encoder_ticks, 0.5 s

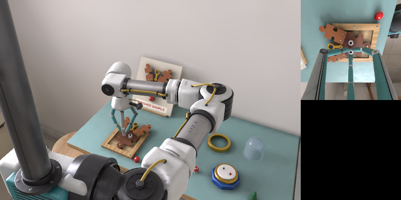R joints 96 19 -94 111 89 -86 -50, 509 59 860, 0 0 -100, -79 62 0, 13, tips 0 -12 198, 10 7 199, -13 7 199. Torso joints 285. Camera -223 -326 1671, 74 27 -62, 33 -94 -1
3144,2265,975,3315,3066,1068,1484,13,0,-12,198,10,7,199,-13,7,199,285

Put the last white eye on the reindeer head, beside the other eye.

3136,2265,968,3313,3055,1074,1482,0,-1,-5,197,1,0,195,-1,0,195,285
